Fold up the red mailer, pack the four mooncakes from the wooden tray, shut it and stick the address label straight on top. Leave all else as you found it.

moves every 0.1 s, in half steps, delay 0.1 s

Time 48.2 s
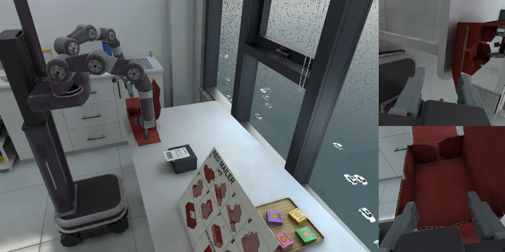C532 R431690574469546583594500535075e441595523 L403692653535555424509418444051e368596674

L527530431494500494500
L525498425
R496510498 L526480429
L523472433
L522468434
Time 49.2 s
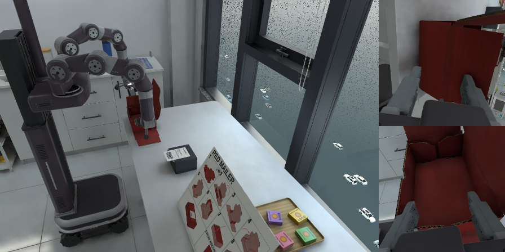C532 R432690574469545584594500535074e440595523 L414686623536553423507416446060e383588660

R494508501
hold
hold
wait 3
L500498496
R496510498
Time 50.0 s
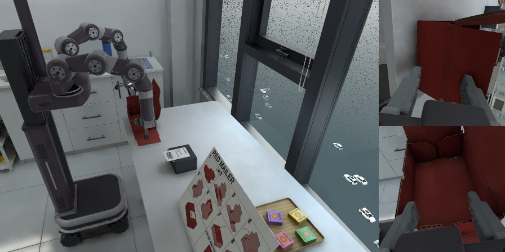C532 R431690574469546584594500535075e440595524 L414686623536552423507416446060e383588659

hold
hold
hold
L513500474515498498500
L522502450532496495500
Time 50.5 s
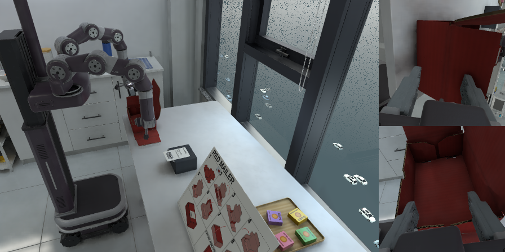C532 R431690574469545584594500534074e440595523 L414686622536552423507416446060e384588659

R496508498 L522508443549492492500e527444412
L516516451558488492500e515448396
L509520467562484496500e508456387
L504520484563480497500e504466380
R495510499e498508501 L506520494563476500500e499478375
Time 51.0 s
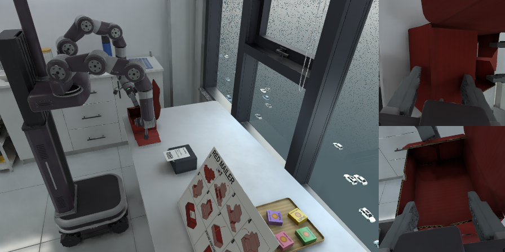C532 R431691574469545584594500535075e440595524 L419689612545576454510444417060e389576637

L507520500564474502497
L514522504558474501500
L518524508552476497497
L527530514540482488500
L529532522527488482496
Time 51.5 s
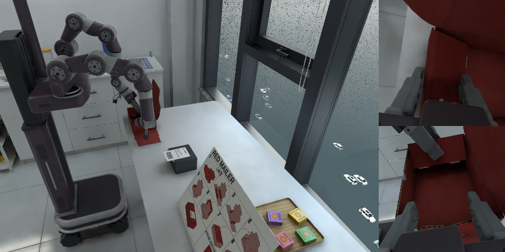C532 R431691574469545584594500534074e440595524 L422695611550586507529491405054e389575608

L527526530516494479500
L523516535510498482493
L512506525
R496508500 L504500511503500494460
L499498503501498497460
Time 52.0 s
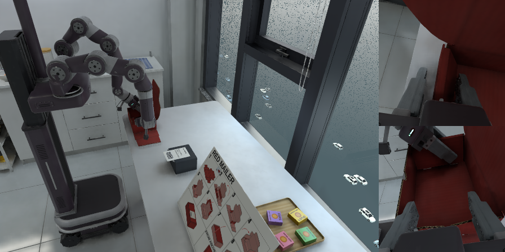C532 R431691574469545584594500534074e440595523 L428700618560577521533500406044e391587606

L499500503502498499490
L499502503504498502490
R496510500 L500502500504498502490
L500500500504498502490
L500502500504498502491
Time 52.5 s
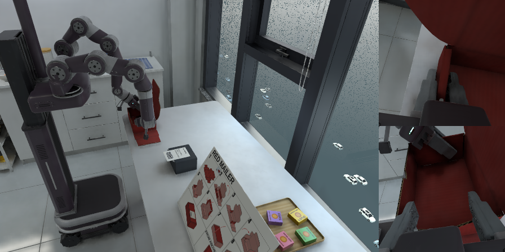C532 R431691574469545584594500535075e440595523 L428700618561576520533498406017e391587607

L500502500504498502491
L500502500504500502492
hold
L501500497
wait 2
L500502500
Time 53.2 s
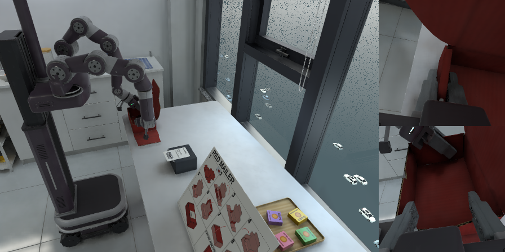C532 R431691574469546583594500535075e440595524 L428700618561576520533499406016e391587607

L499504505
L498504508
L498504508
L498504508
hold
hold
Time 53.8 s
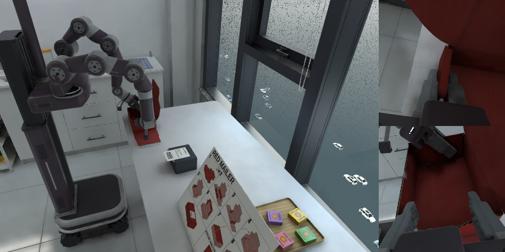C532 R431691573469545584594500534075e440595523 L428700619561576520533499406015e391587607

hold
hold
hold
L497504506497504499500
L497504506491510496500
L497504506485514495500
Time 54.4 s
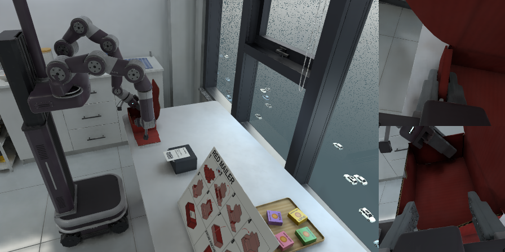C532 R431691573469545584594500534075e440595524 L428700619561576519532498405014e391587608

L498502504483516494500
L497502502486512496500
L498502501492508498492
L496502500500502500492
L497502502505496501492
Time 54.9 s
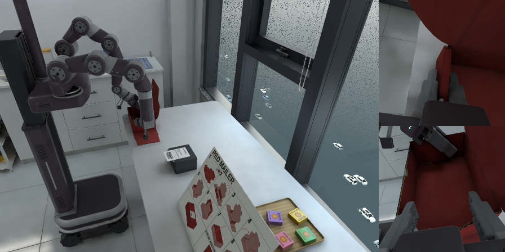C532 R431691574469545584594500534076e440596524 L428700620564576511527491404016e390587614

L497502502509492504500
L496502500512490505500
L496502500509492504500
hold
hold
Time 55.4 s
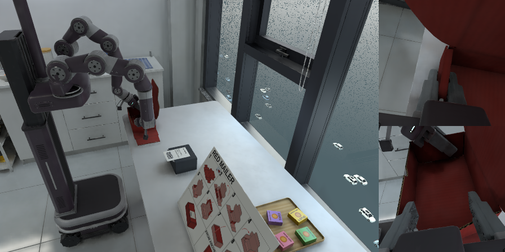C532 R431691574469545583594500535075e440596524 L427700620561576521533499406014e391587608

hold
hold
hold
R498510501 L501502497495504499500
L501502495488510495500
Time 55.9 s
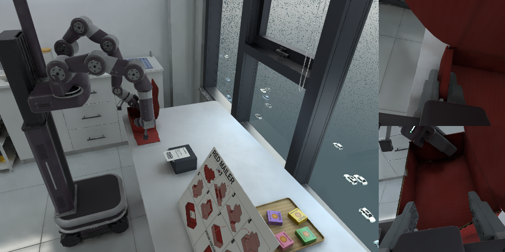C532 R431691574469546583594500535075e440596523 L427700620561576521533500406013e391587608

L501502495483516494500
L501502497483518494500
L499502498486514496492
L498502501492510498492
L497502502500502500492
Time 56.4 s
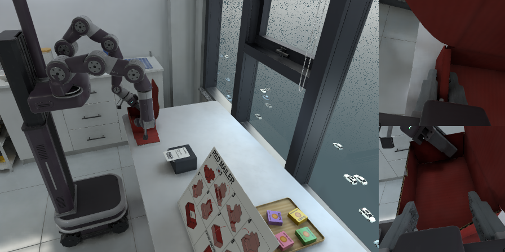C532 R431691574469545584594500534076e440596524 L428700620564576511526491404016e390587614

L496502505505496501492
R500508500 L496502505509494504500
L496502505510492506500
L495502503506494503500
hold
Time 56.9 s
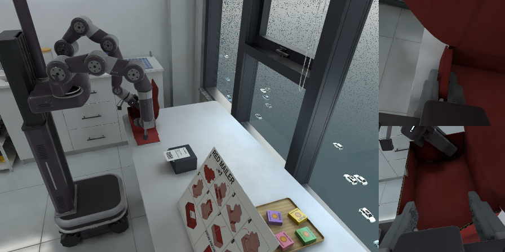C532 R431691574469545584594500534076e440596524 L428700620561576520532499405013e390587610

hold
hold
L498506501501498502507
R499510503 L498514501
L498522501500500500500
L498524501500500500507
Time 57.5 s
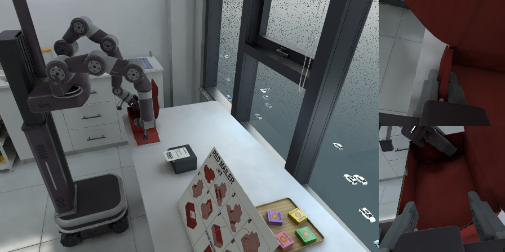C532 R431691574469545584594500535075e440596524 L427701620561577521532500405014e391587609

L498520501
L499518503
L499518503
L499520503
hold
hold
L499520503
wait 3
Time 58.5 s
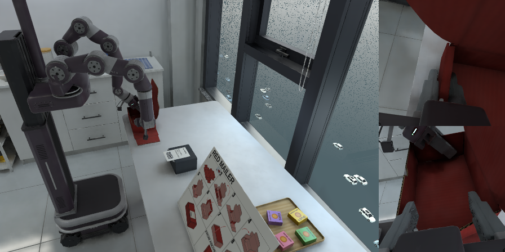C532 R431691574469545584594500535075e440596524 L427702620559578520532500405014e391588609

L500520504
L499522505
L500522507
L498522508
L499522510
hold
L499524510
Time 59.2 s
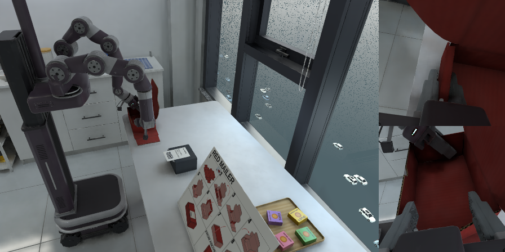C532 R431691573469545584594500534076e440596524 L427702620559578520533500405014e391588609

hold
hold
hold
hold
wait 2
L500522507502500492509
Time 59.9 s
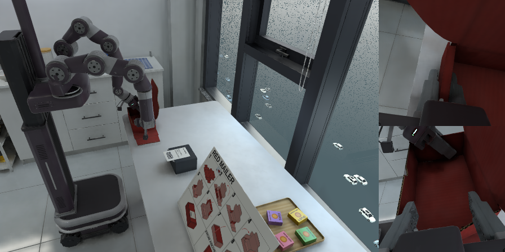C532 R431691573469545584594500534075e440596524 L427703621558579520533500406014e391588610

L501522506
hold
L503524505
hold
hold
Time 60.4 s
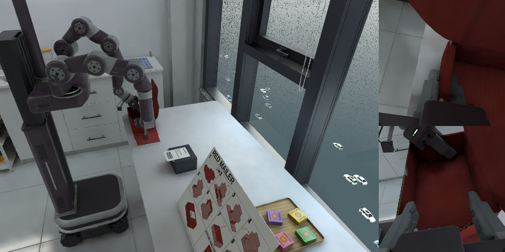C532 R431691573469545584594500534075e440596524 L427703620558579520533500406014e391588610

R501510502
hold
hold
R497510511 L503520505504500491490
R494510517 L503516505
R493510523 L503512505
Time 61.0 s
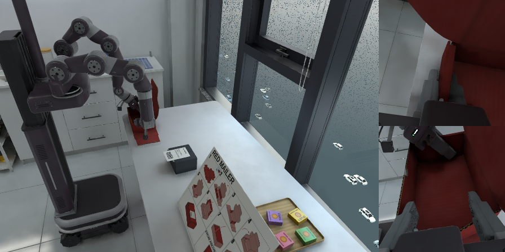C532 R431691574469545584594500534075e440596524 L427703620557580520533500405014e391588610

R491510524 L503508505
L503504505
R494506510 L503502505
R496486505502502499500 L503500505
R497464499
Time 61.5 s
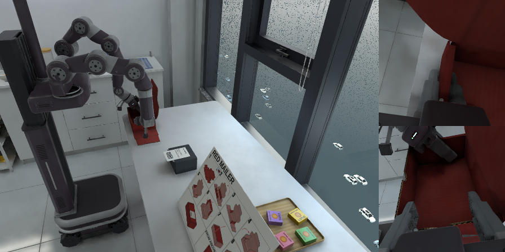C532 R430691577469546583594500535076e440595527 L427703620557580520532500405013e391588609

R507456477496502498500
R516464451491502496500
R523476436489502497500
R527484428489502497500
R527488424486502496500
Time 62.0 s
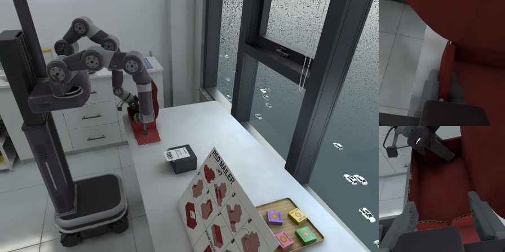C532 R433682569471550582594500533076e440584520 L427702621559578521533500406013e391588609

R523488429486500496500
R516492456491500496500
R506498483
hold
R498500501
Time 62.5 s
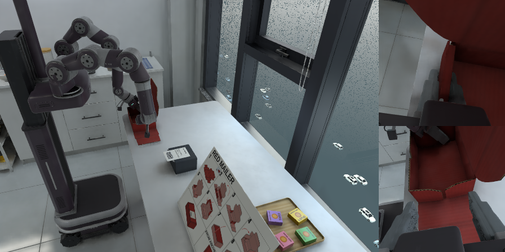C532 R438680555474557578595499532076e439579511 L427702621558579520533500406013e391588609

R498500497499504505460
R496500477490522531460
R492502454481542558460
R490504443477554571465
R491504441476556574500
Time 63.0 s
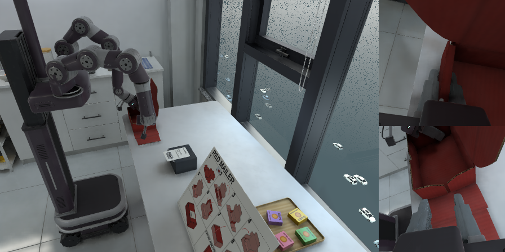C532 R438680550473557577596521517034e439579507 L427702621558579520533500406013e391588609

R492508442477556576500
R496514442476556574500
R504530440476556574500
R509544437475554572500 L501502502502500492500
R510558450480544561500 L502502503497500490500
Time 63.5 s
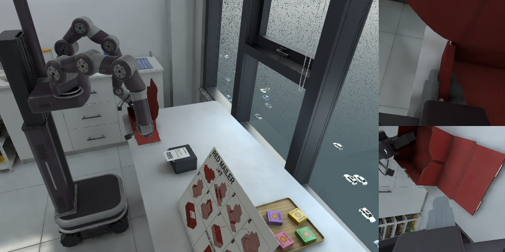C532 R437684535474557578557574465000e437583494 L427702621558579520533500405013e391588609

R507566468484534544500 L500502504489500490500
R500570493491520524500 L500504504486500488500
R497564515 L500504504486500488500
R493540543
R489516564
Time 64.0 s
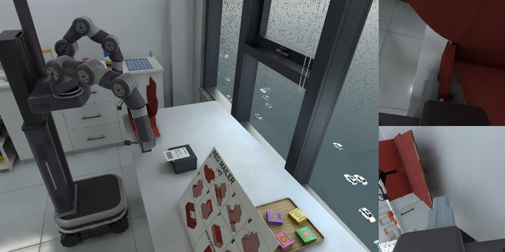C532 R439700529473557578518582446000e436600490 L427702621561578513533490406013e390588614

R491502575 L501504502504502495500
R493496578500500500500 L501504502507502496500
R498494580 L502504499511502496500
R499494584 L502504492510504497500
R499484582 L505504488511506496500
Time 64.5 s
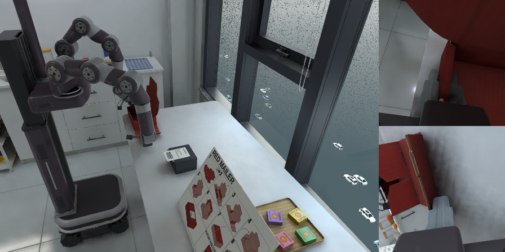C532 R438701545473558577519582445000e440600502 L426702623560578517535494407013e390588613

R503464561 L502504496512500497500
R495454551
R488454547503500498500
R487458533508500493500
R491462517511500487540
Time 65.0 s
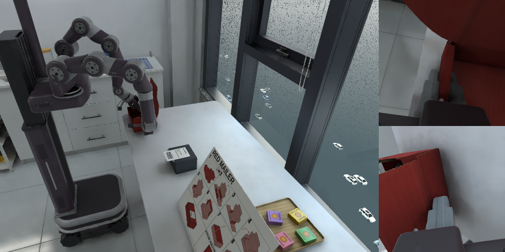C532 R436694561473558577519582445000e441591516 L427702621559578520533500406013e391588610

R492466507514500485540
R493468504514498485540
R494480501508498490530
hold
R497498502
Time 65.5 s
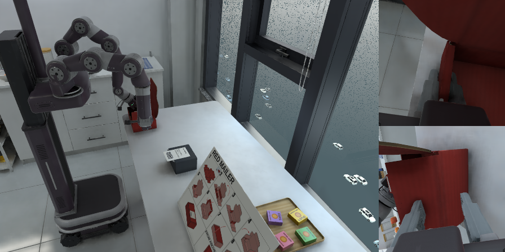C532 R435686563480553582529584453060e440586515 L427702621559578520532500405013e391588610

hold
hold
hold
R490502527487504487500
R482506548475508473500
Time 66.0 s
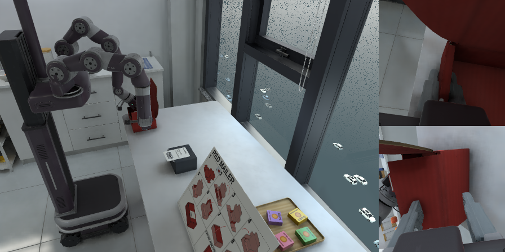C532 R435686563480553582529583453060e440586515 L427702621559578520532500405013e391588609

R478512553463510464500
R480518542458514460500
R486520527455518459500
R492518514453520460497
R498518508451524464500
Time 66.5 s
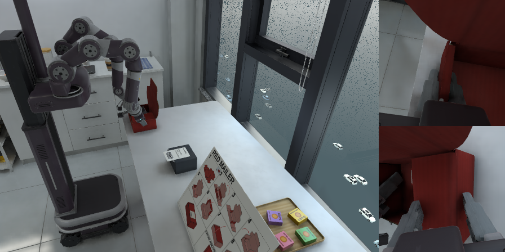C532 R431690574512579560545549425060e433575538 L427702621559578520533500405013e391588609

R505518509450526467500
R512522509457526467500 L500504500
R519524509465524467497
R529530506479518468500e465552579
R536530507493510469495e492562549
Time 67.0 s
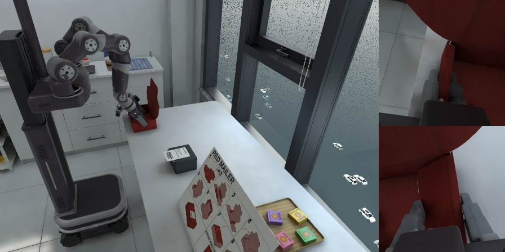C532 R435696575546586522535505407055e415576566 L427702621558579521533500406013e391588609

R540526497501504474500
R538518489505502481493
R525506488505502488500
R510502494501502495460
R502500499501500497460
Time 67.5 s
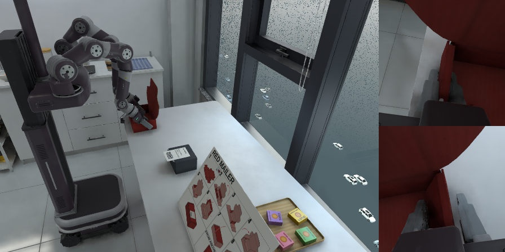C532 R443701573561577521533500406031e416587570 L427702621558579520533500406013e391588609

R500500500500500500490
R500502500497502499490
R498500501495502499490
R498500501496502498490
R499502503496502500490
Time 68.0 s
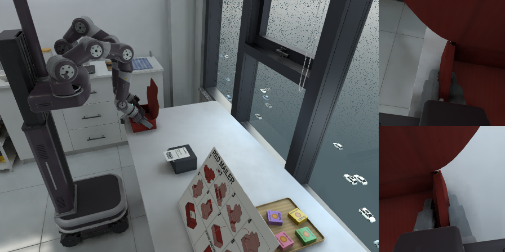C532 R443700573560576523534502406022e417588569 L427703621558579520533500405013e391588609

R499502503496502500490
R499502503495502499490
hold
hold
R502502499501496502500
R501500495506490503500
